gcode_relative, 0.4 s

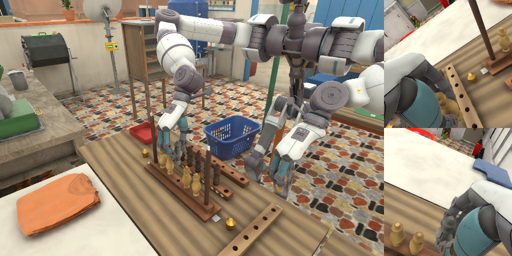R 802 -81 173, 2 21 -98, 100 -9 0, 19, tips 22 39 152, 34 84 155, 9 74 153. L 680 248 170, 0 0 -100, -99 10 0, 22, tips 22 -37 153, 34 -81 155, 8 -78 154. Base. Camera 1247 396 623, -65 -59 -49, -67 74 0

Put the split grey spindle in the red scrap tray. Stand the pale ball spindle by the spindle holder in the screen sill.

T1 G91 G1 X-0.6 Y-0.3 Z22.1 A0.0 B0.0 C0.0 S5.2
T1 M100 (thumb) 1.0 4.4 -1.8
T1 M100 (index) -1.1 -3.6 -0.9
T1 M100 (middle) -0.3 -1.6 -0.7
T2 G91 G1 X0.5 Y0.2 Z24.4 A0.0 B0.0 C0.0 S7.3
T2 M100 (thumb) -0.1 3.3 1.5
T2 M100 (index) 0.4 -2.4 0.4
T2 M100 (middle) 0.1 -2.0 1.0
